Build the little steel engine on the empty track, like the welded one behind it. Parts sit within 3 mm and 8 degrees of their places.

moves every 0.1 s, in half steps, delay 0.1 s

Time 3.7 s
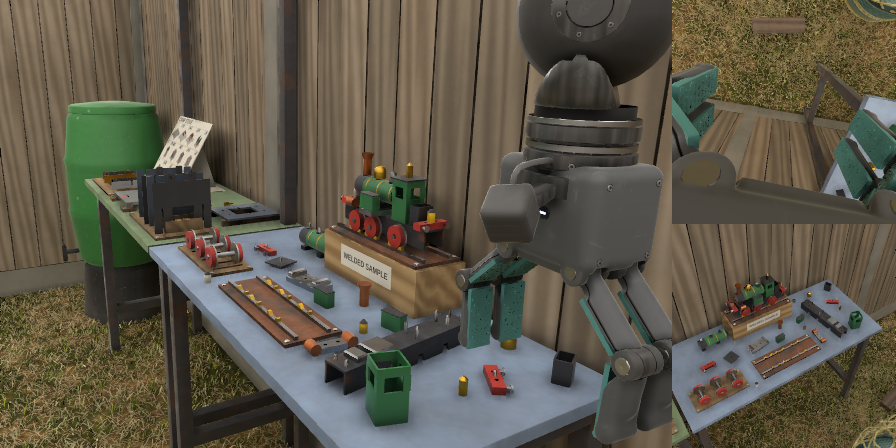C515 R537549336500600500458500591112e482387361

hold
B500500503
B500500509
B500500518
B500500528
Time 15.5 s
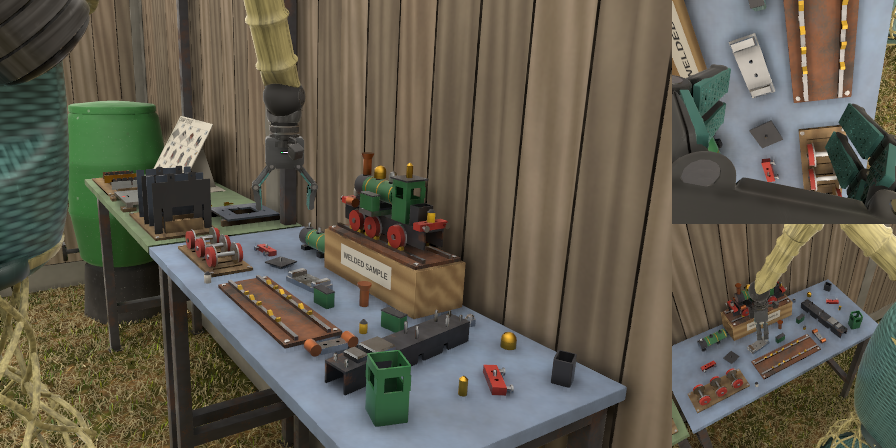C515 R470575564501600498402500482098e453412509

R420546562503472500500e514552531
R420548562501472501500e517558531
R421548560501472501500e517564531
R421548560501474501500e519570532
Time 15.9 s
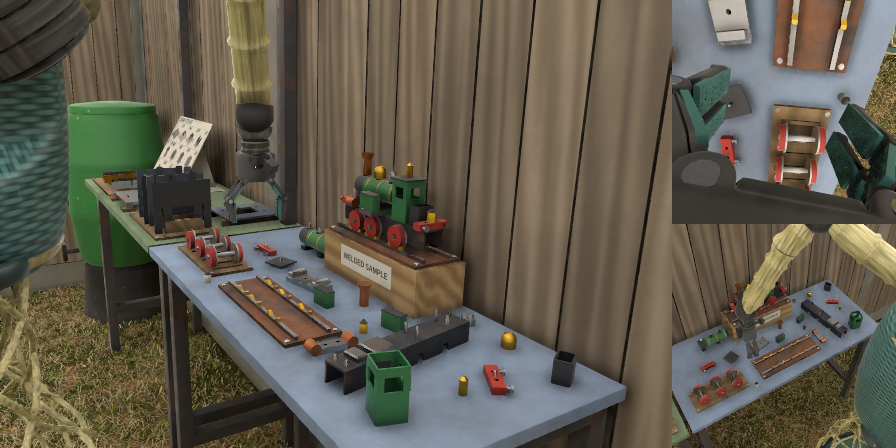C515 R453585578501600499408500462098e455425516

R423548559501478501500e520574531
R430546554500484500500e523578528
R440544544501490499500e526576522
R461534531503496500500e526560514
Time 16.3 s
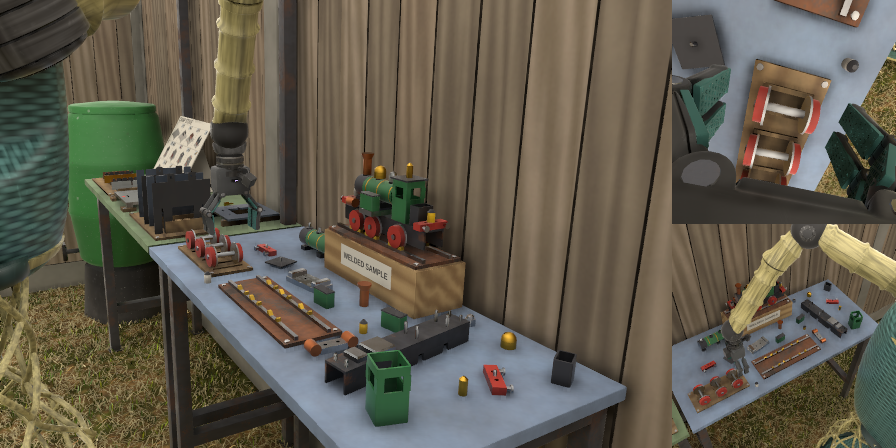C515 R438595590501600499414500450098e460441522

R478524517e521542507
R492512506
R497504500
hold
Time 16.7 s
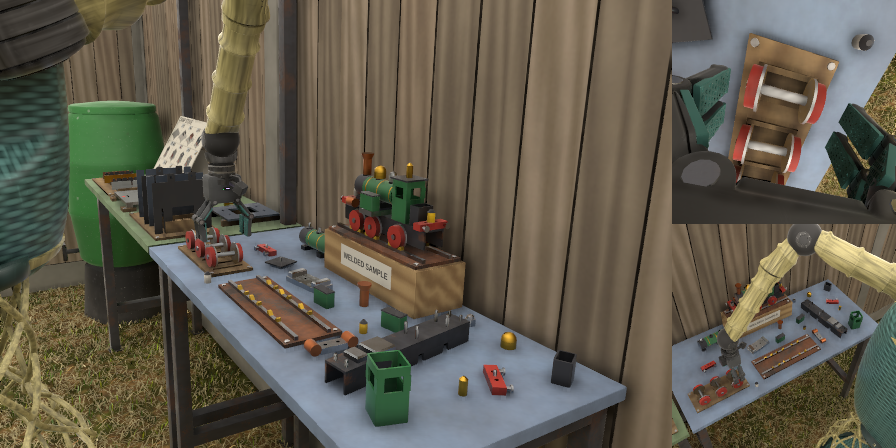C515 R435599592501600500414500449098e463447523

hold
hold
hold
R501500499
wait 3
R500506500e510508498
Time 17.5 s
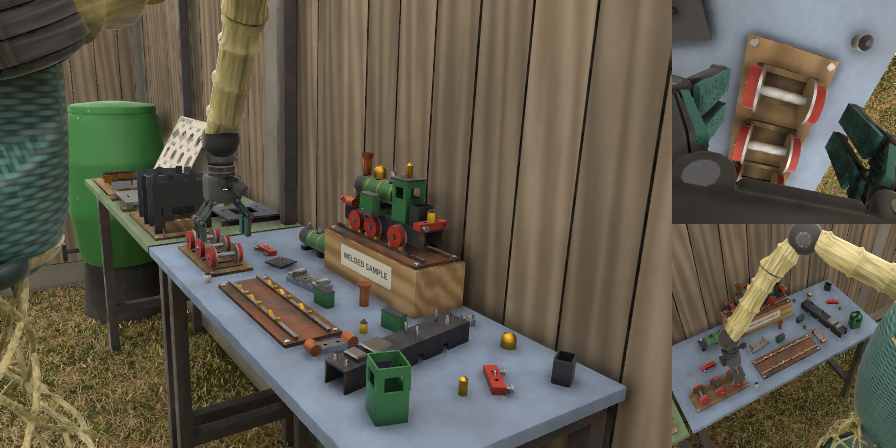C515 R435599592501600500414500449098e463447523

R500514500e517520500
R501524501e523530500
R500530503501498501500e527540501
R499528501e525538500
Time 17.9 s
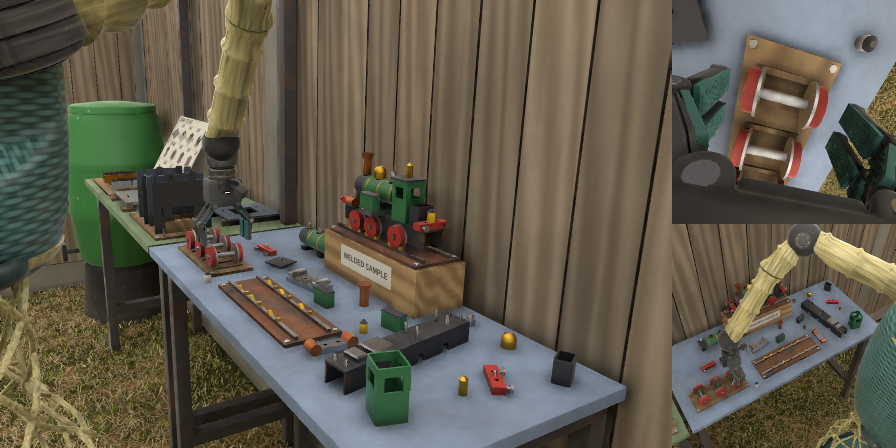C515 R435603592500600500414500449098e467453523

R500520500e517528500
Re506510500
hold
R499500499
